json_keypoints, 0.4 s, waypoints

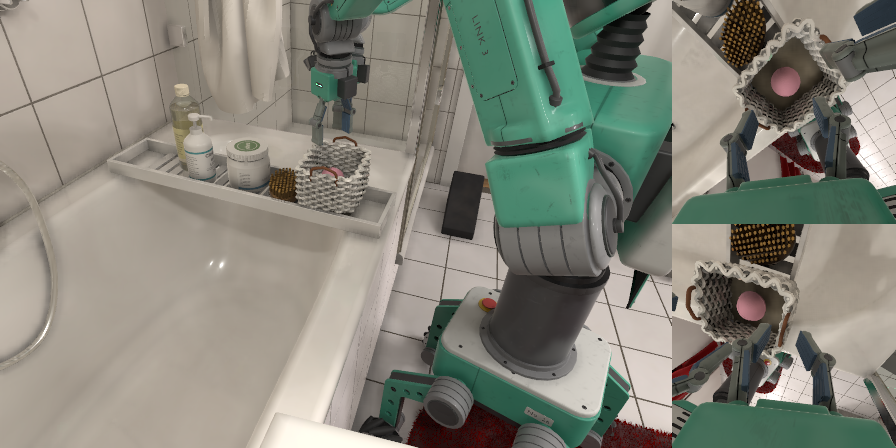R 527 -17 756, -7 22 -97, 29 -93 -23, 34. L 486 75 773, 2 -6 -100, -22 -97 6, 68. Base. Camera 32 749 1134, 44 -68 -59, -82 -57 4
{"right": {"points": [534.9, -43.0, 872.7, 518.9, 8.2, 762.0, 534.9, -42.4, 749.7]}, "left": {"points": [483.1, 82.7, 892.5, 476.2, 32.5, 775.2, 495.3, 117.9, 770.3]}, "base": [0.0, 0.0, 0.000]}

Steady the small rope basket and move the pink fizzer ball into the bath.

{"right": {"points": [532.3, -36.3, 812.5, 516.0, 13.9, 701.3, 532.0, -36.8, 689.4]}, "left": {"points": [485.8, 77.5, 851.0, 479.0, 26.3, 734.1, 498.1, 111.8, 728.5]}}
